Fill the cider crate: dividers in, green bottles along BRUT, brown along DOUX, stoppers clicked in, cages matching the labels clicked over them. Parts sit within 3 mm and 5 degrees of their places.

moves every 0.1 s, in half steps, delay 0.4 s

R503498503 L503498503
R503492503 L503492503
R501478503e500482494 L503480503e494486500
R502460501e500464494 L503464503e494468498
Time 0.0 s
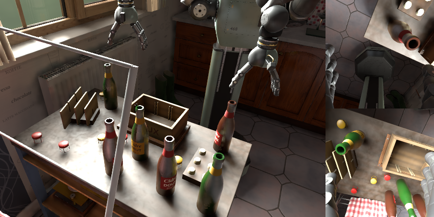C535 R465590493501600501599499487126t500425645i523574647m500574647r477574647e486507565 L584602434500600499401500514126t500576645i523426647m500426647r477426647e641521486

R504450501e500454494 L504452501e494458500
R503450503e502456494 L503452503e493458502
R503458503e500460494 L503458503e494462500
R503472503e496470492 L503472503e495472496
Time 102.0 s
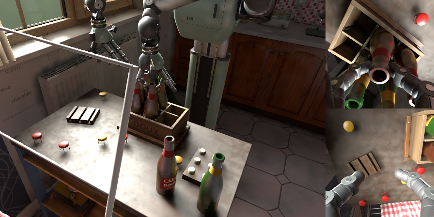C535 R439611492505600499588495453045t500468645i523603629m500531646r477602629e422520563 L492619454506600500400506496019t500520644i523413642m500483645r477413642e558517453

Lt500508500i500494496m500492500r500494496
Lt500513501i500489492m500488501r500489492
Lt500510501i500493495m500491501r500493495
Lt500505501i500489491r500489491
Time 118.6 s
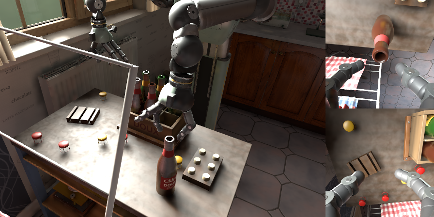C535 R439611492505600499588495453045t500468645i523603629m500531646r477602629e422520563 L507610378488599489587505451046t500533644i523398630m500469646r477401632e567534440

hold
L505514504499500502500t500498500i500499499m500502500r500497497
L504528506t500495500m500505500
L505534504t500492500m500509500
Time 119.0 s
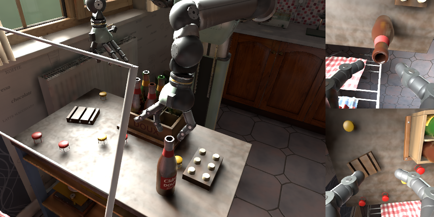C535 R439611492505600499588495453045t500468645i523603629m500531646r477602629e422520563 L507611378488599489587505451046t500533644i523398630m500469646r477401632e568534440

L504534501t500489500m500511500
L503532503t500489500m500511500
L505528504t500489500m500509500r500496496
L506516502t500498499i500499499m500505498r500496497
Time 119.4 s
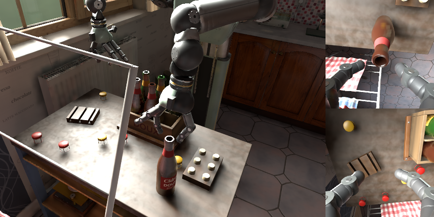C535 R439611492505600499588495453045t500468645i523603629m500531646r477602629e422520563 L507613378488599489587505451045t500532644i523399630m500470646r477401632e570535439

Lt500493497i500502501m500514494r500499499
Lt500487494i500505504m500525488r500503502
Lt500486494i500507505r500507505
Lt500483494i500505504m500526488r500506505
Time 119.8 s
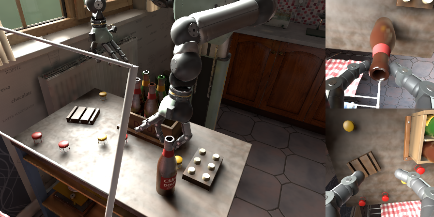C535 R439611492505600499588495453045t500468645i523603629m500531646r477602629e422520563 L507621378488599489587505451023t500522645i523399631m500481647r477402633e571539438

Lt500484494i500503502r500507505
Li500501501r500507504
Lr500506504
L503498503i500502501r500507504
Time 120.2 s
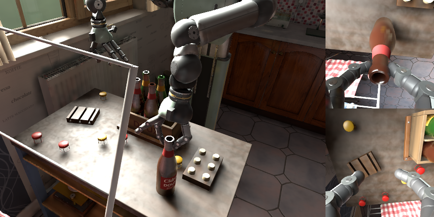C535 R439611492505600499588495453045t500468645i523603629m500531646r477602629e422520563 L507622378487599489587505451020t500520644i523407637m500483645r477404634e570540438

L503486503i500501501r500507504
L505472504500498500500
L503458510499494502500i500502501r500504502
L502448518499492502500i500501501r500503501
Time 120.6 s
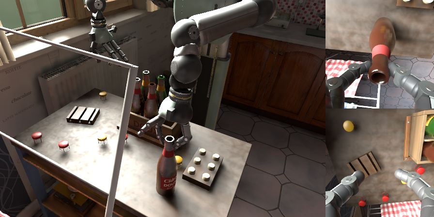C535 R439611492505600499588495453045t500468645i523603629m500531646r477602629e422520563 L507622378487599489587505451020t500520644i523410639m500482645r477412640e570540438

L504444531500488500500
L504436544500484500500i500502501r500503501e518454504
L502434554500478500500t500483493i500501500e523442508
L502440560500472500500e517442512
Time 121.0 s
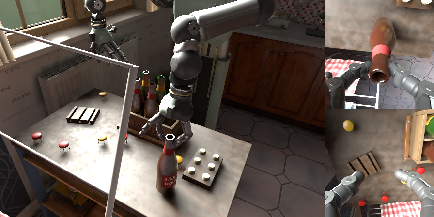C535 R439611491505600499588495453045t500468645i523603629m500531646r477602629e422520563 L507618378488599489588506453020t500520644i523412640m500483646r477418644e571537438

L502444573500470500500i500502501e515440518
L501446581502468501500i500504502e513436524
L502450585502466501500e508440526
L503454588500464500500e503448527
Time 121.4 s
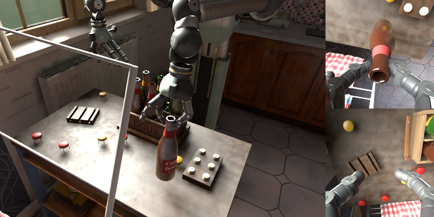C535 R439610491505600499588495453045t500468645i523603629m500531646r477602629e422520564 L507608385489598487592506462020t500520644i523414642m500483646r477421645e577527438

L503460588500464500500i500503501e498452529
L503466588502464501500e493452532
L502474590502464501500i500503501e490460528
L504482592502464501500i500503501e488466528
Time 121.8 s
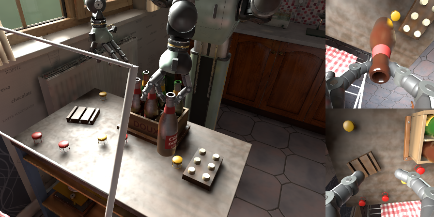C535 R439611491505600499588495453045t500468645i523603629m500531646r477602629e422520563 L507597400491598485599506484020t500520644i523416643m500483646r477422645e582514442

L506490585502466501500e487472525
L506492579502468501500e486480521
L506492566500474500500e487484519
L507494553500478500500e486482521
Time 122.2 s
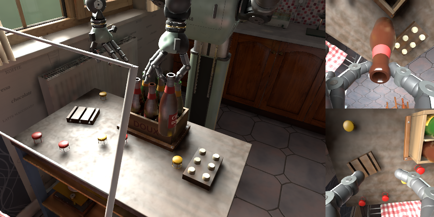C535 R439611491505600499588495453045t500468645i523603629m500531646r477602629e422520563 L507590422496598483599506515020t500520644i523420644m500483646r477422645e583503448

L504500542502482501500e486488514
L506506532502486501500e488500504
L504510518500492500500e491508497
L503512510500496500500e491510495
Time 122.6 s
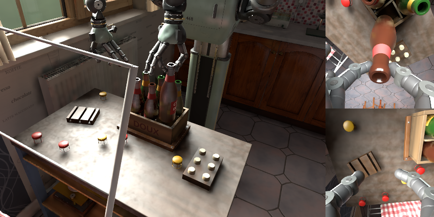C535 R439611492505600499588495453045t500468645i523603629m500531646r477602629e422520563 L508589438500598483593507537020t500520644i523422645m500483646r477422645e581498453

L503508503e492508497
Le496504499
hold
hold
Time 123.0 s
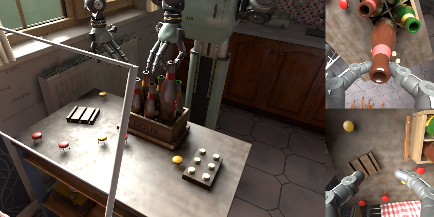C535 R439611492505600499588495453045t500468645i523603629m500531646r477602629e422520563 L508591445502599483588506547020t500520644i523422645m500483646r477422645e579497455

hold
hold
L502492501
hold
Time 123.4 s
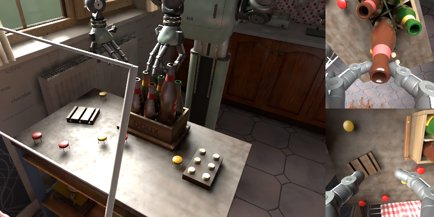C535 R439611491505600499588495453045t500468645i523603629m500531646r477602629e422520563 L508593445502599484588506547020t500520644i523422645m500483646r477422645e579498454

L504492501
hold
hold
hold
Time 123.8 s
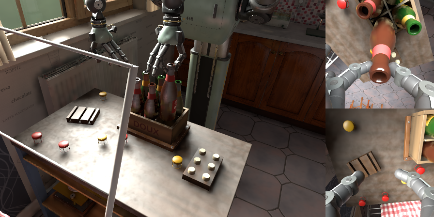C535 R439611491505600499588495453045t500468645i523603629m500531646r477602629e422520563 L508593445502599484588506547020t500520644i523422645m500483646r477422645e579498454

L504496501
L506500502
L506504502
L506504502
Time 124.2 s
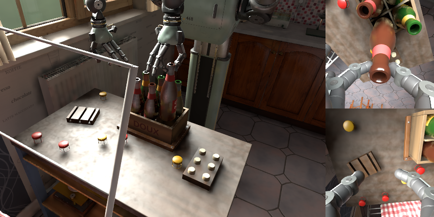C535 R439611492505600499588495453045t500468645i523603629m500531646r477602629e422520563 L508593445502599484588506547020t500520644i523422645m500483646r477422645e579498454

L504504501
L504504501
L504506501
L504506501
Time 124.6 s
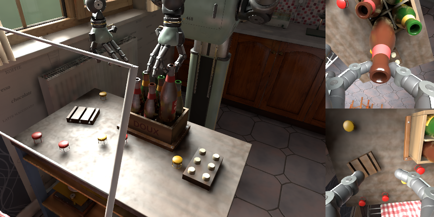C535 R439611492505600499588495453045t500468645i523603629m500531646r477602629e422520563 L509594445502599484588506547020t500520644i523422645m500483646r477422645e579499453

L504502501
hold
hold
hold
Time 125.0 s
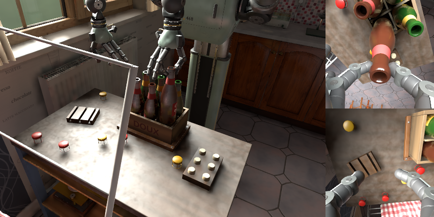C535 R439611491505600499588495453045t500468645i523603629m500531646r477602629e422520563 L509597445502599484588506547020t500520644i523422645m500483646r477422645e579500453

L501518503e489510496
L501544503e482524490
L501562503e478536484
L504566501e479538482
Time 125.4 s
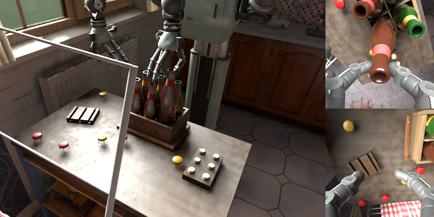C535 R439611491505600499588495453045t500468645i523603629m500531646r477602629e422520563 L509598445502599484588506547020t500520644i523422645m500483646r477422645e578501452

L504554501e482532485
L503536503e486524491
L503522503e491516495
L503510503e492510497
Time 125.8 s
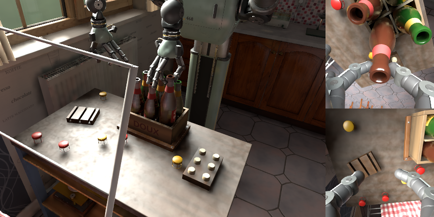C535 R439611492505600499588495453045t500468645i523603629m500531646r477602629e422520563 L508607445502599484588506547019t500520644i523422645m500483646r477422645e576505450

L504504501e494506498
L504502501e496506499
Le498504499
hold
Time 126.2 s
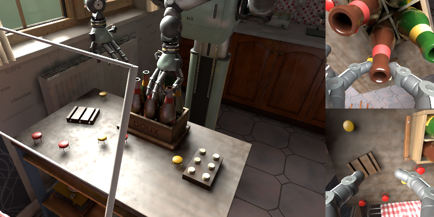C535 R439611491505600499588495453045t500468645i523603629m500531646r477602629e422520563 L508617445502599484588506547019t500520644i523422645m500483646r477422645e573511448

L504498501
hold
L504496501
L504494501
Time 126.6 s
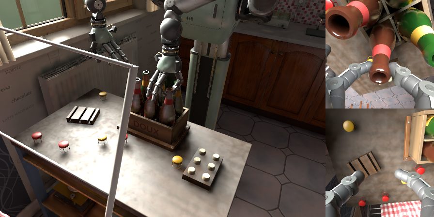C535 R439611492505600499588495453045t500468645i523603629m500531646r477602629e422520563 L508619445502599483588506547019t500520644i523422645m500483646r477422645e572512447

L504492501
L504488501m500525489
L502484501
hold
L504492501
L504500499
L504504499
L504504501
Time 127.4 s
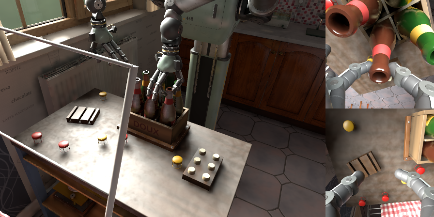C535 R439611491505600499588495453045t500468645i523603629m500531646r477602629e422520563 L509618445502599484588506547019t500520644i523422645m500483646r477422645e573511447

L504502501
L504502501
hold
L503502499
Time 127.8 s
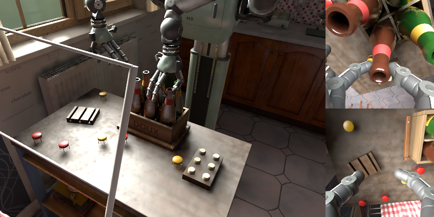C535 R439611492505600499588495453045t500468645i523603629m500531646r477602629e422520563 L509619445502599484588506547019t500520644i523422645m500483646r477422645e573512447

hold
hold
L500498500
L499494497
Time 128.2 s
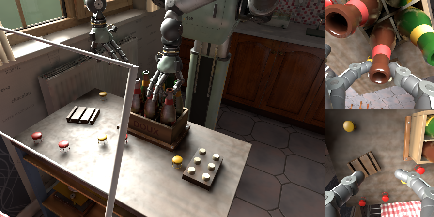C535 R439611492505600499588495453045t500468645i523603629m500531646r477602629e422520563 L509619445502599483588506547019t500520644i523422645m500483646r477422645e573512447

L501490498
L502486501500498500500
hold
L503492503
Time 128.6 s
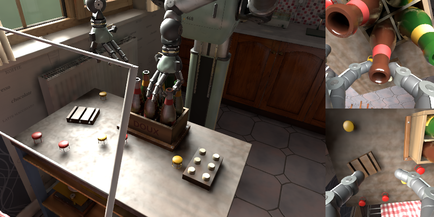C535 R439611492505600499588495453045t500468645i523603629m500531646r477602629e422520563 L508619445502599484588506547019t500520644i523422645m500483646r477422645e573512447

L503498503
L502502501
L502504501
L504504501e490502503
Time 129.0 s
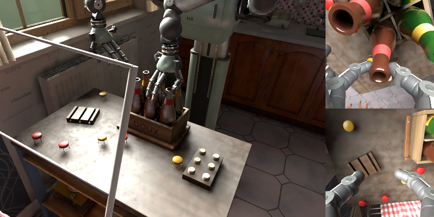C535 R439611491505600499588495453045t500468645i523603629m500531646r477602629e422520563 L508618444502599484588506548019t500520644i523422645m500483646r477422645e573512447

L504504501e492502504
Le494506500
hold
hold
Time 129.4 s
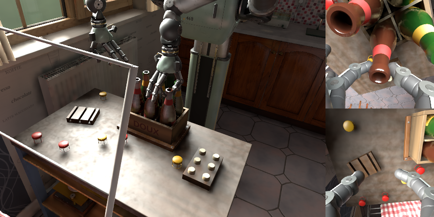C535 R439610492505600499588495453045t500468645i523603629m500531646r477602629e422520563 L508619444502599484587506548019t500520644i523422645m500483646r477422645e572512447

L504510499t500488496m500520492
Lt500496499m500507498
L504508501t500501500m500500501
Lm500499500
L503506499t500501500m500499500
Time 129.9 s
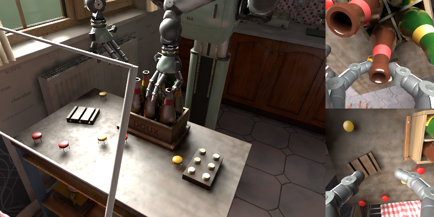C535 R439611492505600499588495453045t500468645i523603629m500531646r477602629e422520563 L508619444502599484587506548019t500520644i523422645m500483646r477422645e572512447

Lm500499500
Lt500502500m500498500
Lt500507500i500492496m500491499r500492496
Lt500513501i500484491m500488500r500484491
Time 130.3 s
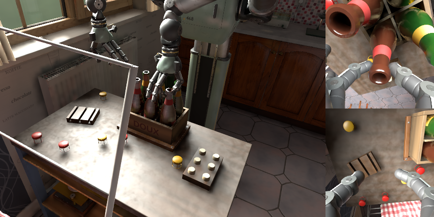C535 R439611492505600499588495453045t500468645i523603629m500531646r477602629e422520563 L508619444502599483587506548022t500522644i523422645m500482647r477422645e572512447

Lt500513501i500483491m500490500r500483490
Li500487492m500495500r500485490
L504498501t500498500i500489491m500503500r500488491
L509494505t500491500i500493494m500508500
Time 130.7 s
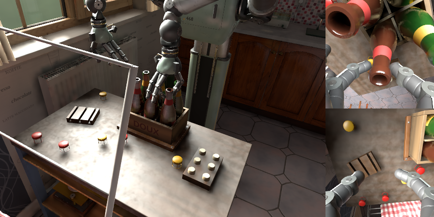C535 R439611492505600499588495453045t500468645i523603629m500531646r477602629e422520563 L508620444502599484588506548029t500525644i523421644m500478646r477421644e572512447

L510492508t500488500m500511500
Lt500488500m500512500r500499499
Lt500488500m500510500
Lt500490500m500505500
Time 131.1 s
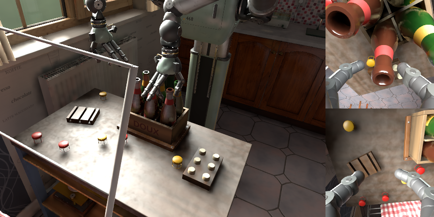C535 R439611492505600499588495453045t500468645i523603629m500531646r477602629e422520563 L508620444502599484588506548048t500536645i523404635m500470646r477401632e572512447

L504500501t500499499m500504498r500501500
Lt500493496i500503502m500515493r500503503
Lt500486493i500506505m500526487r500506505
Lt500484493i500506505m500527487r500506505
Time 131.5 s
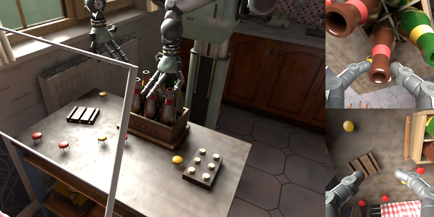C535 R439611492505600499588495453045t500468645i523603629m500531646r477602629e422520563 L509619445502599483587506548024t500523645i523398630m500481647r477398629e573512447

Lt500483493i500506505m500527487r500507506
L504496501i500506505m500527488r500506504
L504486501i500507505r500504502
L504478501i500507505r500503502
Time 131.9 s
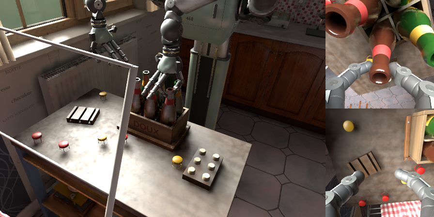C535 R439611492505600499588495453045t500468645i523603629m500531646r477602629e422520563 L509619445502599484588506548020t500521644i523401632m500483645r477401633e573512447

Li500504503r500506504
L501488503i500504502r500507504
Li500501501r500504502
hold
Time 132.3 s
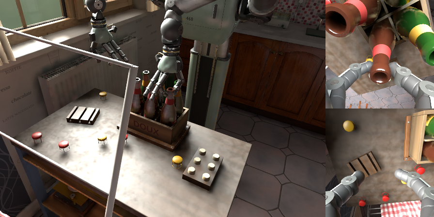C535 R439611492505600499588495453045t500468645i523603629m500531646r477602629e422520563 L509619445502599484588506548019t500521644i523407637m500484646r477410639e573512447

Li500502501r500502501
L500494500i500501500r500504502
L498496499
Li500502501
L501496503i500505502r500502501
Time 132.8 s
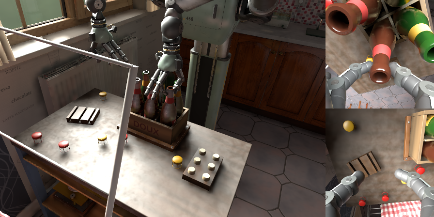C535 R439611492505600499588495453045t500468645i523603629m500531646r477602629e422520563 L509617445502599484588506548019t500521644i523412640m500484646r477416642e573511447

L503498503
L503500503i500504502r500502501
L503502503i500504502
L503504503
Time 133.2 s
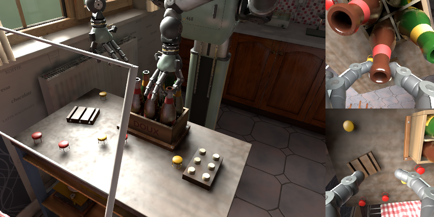C535 R439611491505600499588495453045t500468645i523603629m500531646r477602629e422520563 L508618445502599484588506548019t500521644i523414641m500484646r477419644e573511447

hold
hold
hold
L504500501t500488496m500519492
